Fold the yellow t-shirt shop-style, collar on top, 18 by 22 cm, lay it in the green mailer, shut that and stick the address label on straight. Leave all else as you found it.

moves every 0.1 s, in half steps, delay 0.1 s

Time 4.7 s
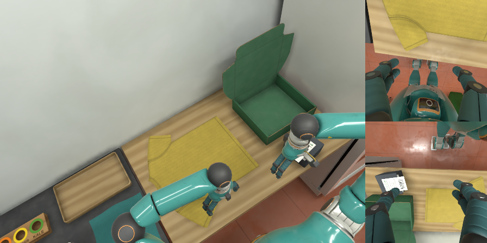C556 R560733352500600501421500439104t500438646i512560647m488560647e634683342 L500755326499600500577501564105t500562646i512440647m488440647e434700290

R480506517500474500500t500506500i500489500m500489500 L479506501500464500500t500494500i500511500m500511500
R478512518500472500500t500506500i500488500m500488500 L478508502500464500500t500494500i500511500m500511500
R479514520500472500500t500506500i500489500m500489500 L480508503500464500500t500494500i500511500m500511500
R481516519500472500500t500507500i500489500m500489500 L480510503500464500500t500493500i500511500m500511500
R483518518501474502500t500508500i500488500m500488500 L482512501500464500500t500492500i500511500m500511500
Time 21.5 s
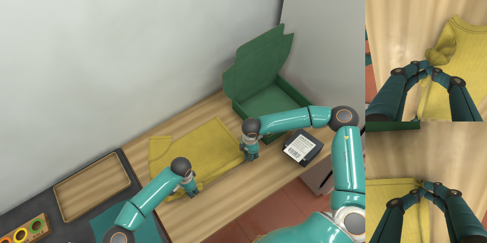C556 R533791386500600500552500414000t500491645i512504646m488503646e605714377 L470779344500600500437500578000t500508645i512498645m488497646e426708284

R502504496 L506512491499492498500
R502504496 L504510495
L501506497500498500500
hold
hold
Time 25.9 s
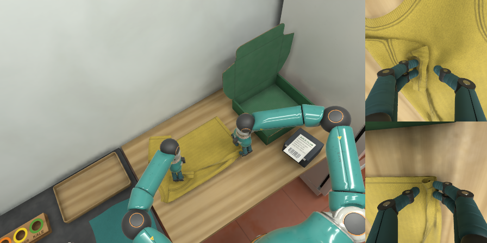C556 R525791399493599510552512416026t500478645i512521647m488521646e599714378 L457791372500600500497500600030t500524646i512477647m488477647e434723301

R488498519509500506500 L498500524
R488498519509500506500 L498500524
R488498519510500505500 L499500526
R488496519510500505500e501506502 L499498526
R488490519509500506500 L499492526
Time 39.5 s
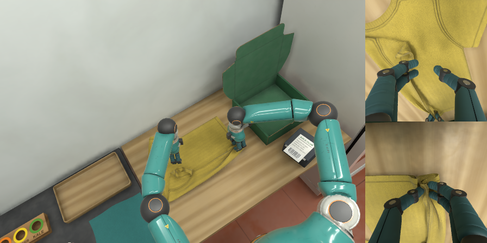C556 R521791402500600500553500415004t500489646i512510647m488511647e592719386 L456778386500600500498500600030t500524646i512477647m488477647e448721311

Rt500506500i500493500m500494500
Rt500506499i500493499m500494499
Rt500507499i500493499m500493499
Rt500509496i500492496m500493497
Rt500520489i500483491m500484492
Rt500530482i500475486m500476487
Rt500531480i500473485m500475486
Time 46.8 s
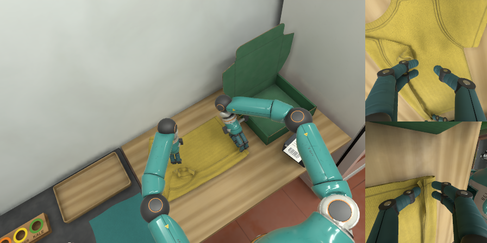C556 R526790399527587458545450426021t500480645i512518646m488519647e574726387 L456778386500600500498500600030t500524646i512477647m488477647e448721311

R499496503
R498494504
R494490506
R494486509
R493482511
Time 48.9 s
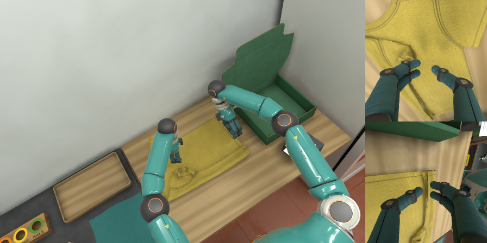C556 R520776407526588461553453430013t500485644i512515646m488515646e563722383 L456778386500600500498500600022t500520645i512481647m488481646e448721311

R494494483503470517500 Lt500494498i500504499m500504499
R494494483503468517500 L498500501t500490497i500508498m500508498
R495494484504468518500 Lt500502501i500499501m500499501
R496494486504468518500 L497500499i500497501
R496494486504468518500e530484503
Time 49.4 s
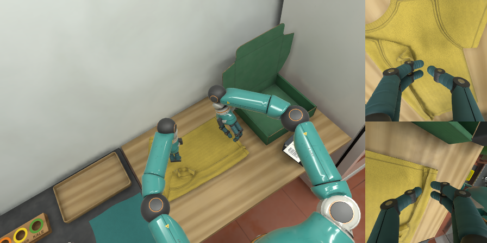C556 R518774403522593472578466447017t500482645i512517647m488516647e572718385 L456778386500600500498500600011t500514644i512486646m488486646e448721311

R495496489503468517500e528484500
R495496489503468517500 L498500501
R497498490503468517500
R496496493504466518500
R497500495504466514500 L500500500
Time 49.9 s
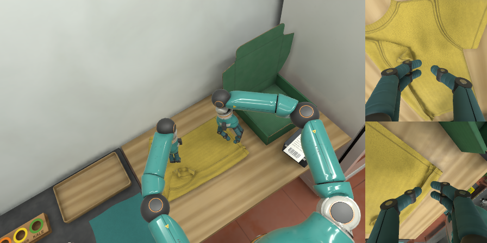C556 R517773400514597481595481473017t500482645i512517647m488516647e579715385 L455778386500600500497500600018t500518645i512483646m488483647e448721311

R495500496505466511500 L498500501
R495500496505464509500
R495500496505464509500 L497500499
R496500498505466509500 L497500499
R496500498505464509500
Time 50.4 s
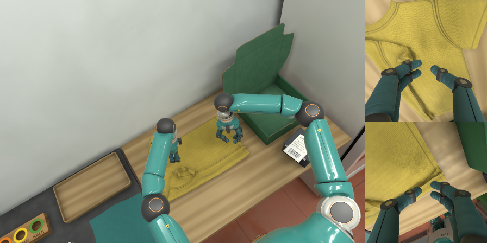C556 R515773399509599489599491505017t500482645i512517647m488516647e582715386 L455778386500600500498500600018t500518645i512483646m488483647e448721311

R495500499505464509500 L498500501
R495500499505464509500
R497500499505464509500 L498500501
R498500501505468509500
R498500501503480505500
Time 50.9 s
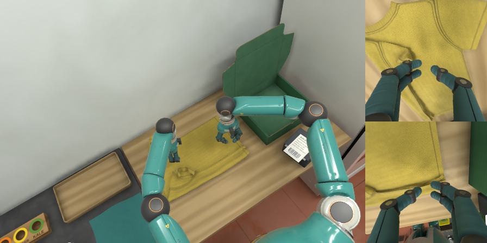C556 R514773399504600497592497538017t500482645i512517647m488516647e585716386 L454778386500600500498500600018t500518645i512483646m488483647e448721312

hold
hold
R499500498502486503500 L497500499500502500500
R499500498504470507500e509494499
R498500501503464505500 L497498499500502500500
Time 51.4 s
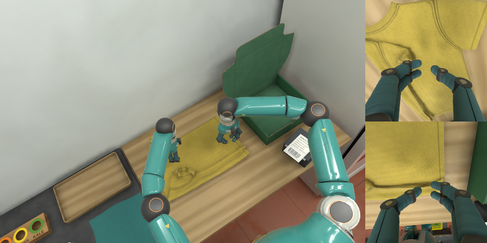C556 R514773399501600499587499550017t500482645i512517647m488516647e586716386 L454778386500600500498500600018t500518645i512483646m488483647e448721311

R498500504501462502500
R496502505500462500500
R496502505500464500500 L498500501
R497502507500464500500
R497502507500462500500
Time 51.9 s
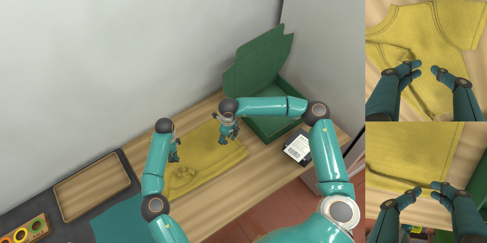C556 R513773400500600500564500577017t500482645i512517647m488516647e586717386 L454778386500600500499500600018t500518645i512483646m488483647e448721312

R494502506500462500500 L497500499
R494502506501462502500
R497502507501464502500
R497502507500464500500
R498502504500464500500 L498500501
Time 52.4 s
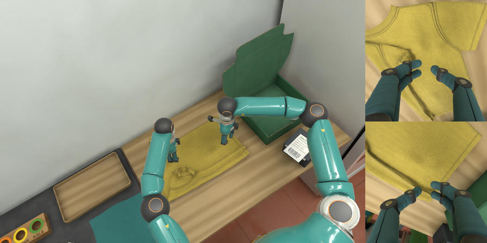C556 R512774402500600500534500594017t500482645i512517647m488516647e584719386 L453778386500600500499500600018t500518645i512483646m488483647e448721311

R497504502500462500500
R499502503500462500500e496500500
R499502503500464500500 L498500501
R499502503501464502500
R499504503500462500500
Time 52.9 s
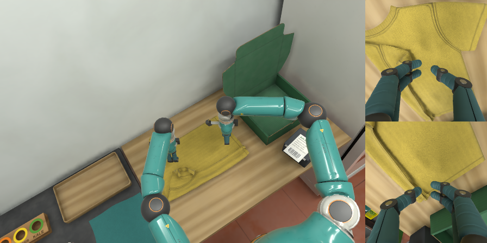C556 R511775403500600500500500600017t500482645i512517647m488516647e584720387 L453778387500600500499500600018t500518645i512483646m488483647e448721312

R500502504500462500500 L497500499
R500502504500464500500
R502502503500464500500 L498500501500502500500
R502502503500464500500 L498500501
R502502503501466502500
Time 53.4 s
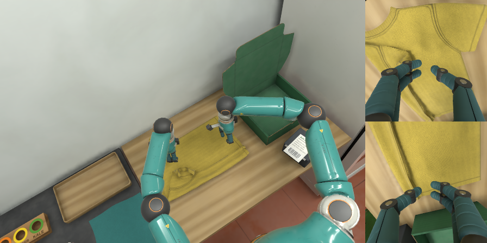C556 R511775404500600500465500594017t500482645i512517647m488516647e584721387 L452778387500600500500500600018t500518645i512483646m488483647e448721312

R501500502501472502500e503494498
R500500500500480500500
R500500500500488500500
R500502500500494500500
hold
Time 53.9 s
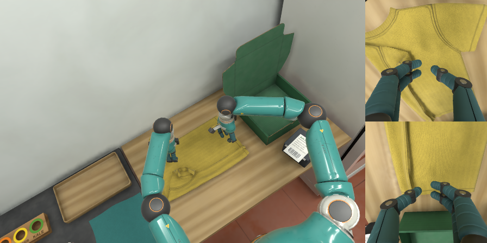C556 R512775404500600500447500585017t500482645i512517647m488516647e584720387 L452778387500600500500500600018t500518645i512483646m488483647e448721312

hold
B501500500
B509500500
B523500500
L496504505499500498500 B538500500
B550500500
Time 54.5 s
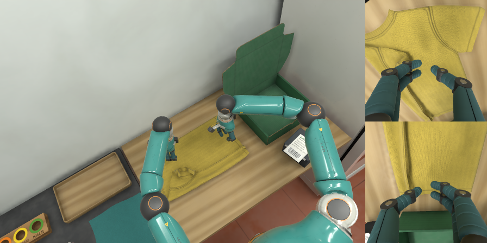C556 R509775409499600500447499585017t500482645i512517647m488516647e579720394 L449777391500600501500499600018t500518645i512483646m488483647e443721319

B555500500
R501500502 B553500500
B546500500
B533500500
B517500500
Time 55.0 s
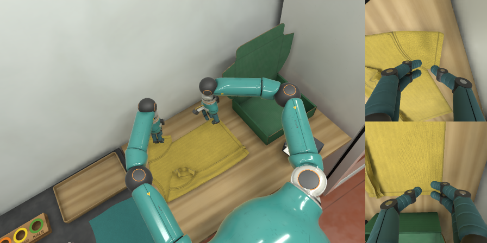C556 R493776433500600500447500585017t500482645i512517647m488516647e565720416 L434778415501600500500500600018t500518645i512483646m488483647e429722341

hold
hold
hold
hold
hold
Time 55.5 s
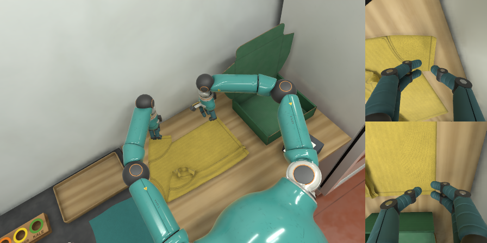C556 R493775434500600500447500585017t500482645i512517647m488516647e565720417 L433778416500600500500500600018t500518645i512483646m488483647e429722341

hold
hold
R502504503 L500504500
R505508509 L498508501
R512516516 L497516502
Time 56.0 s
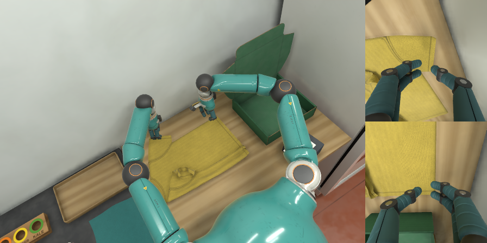C556 R493776435500600500447500585017t500482645i512517647m488516647e565721417 L433778416500600500500500600018t500518645i512483646m488483647e429722342

R515522521 L495522503500502500500
R516530523 L493530504
R513536522 L494532506
R510540517 L497532502501502502500
R507540512 L500532500
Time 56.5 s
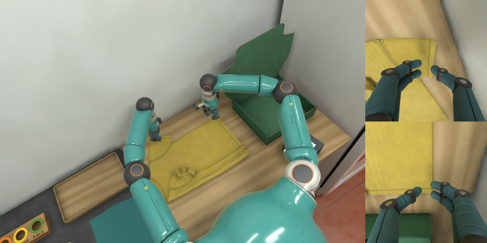C556 R497784440500600500447500585017t500482645i512517647m488516647e568725418 L431785418500600500501500600018t500518645i512483646m488483647e429726342

R503536505 L500530500
R501532502 L500526500
R500524500 L500518500
R500514500 L500510500
R499506498 L500504500
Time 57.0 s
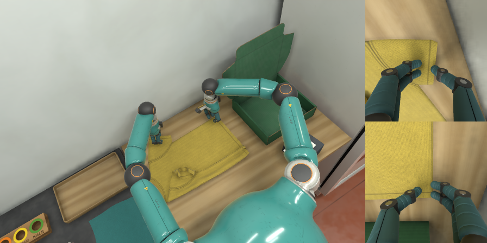C556 R498792441500600500447500585017t500482645i512517647m488516647e568728418 L431792417500600500502500600018t500518645i512483646m488483647e428729342

hold
R500500500
hold
L500500500
R501506497 L500506500
R502510496 L502512499
R502512496 L502512499
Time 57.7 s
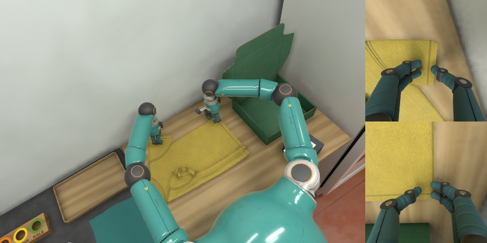C556 R498793441500600500447500585017t500482645i512517647m488516647e568729418 L431793417500600500502500600018t500518645i512483646m488483647e428730342

R502510499 L500508500
R502508499 L500510500
R500508500
L500508500
R500508500t500499501m500501500
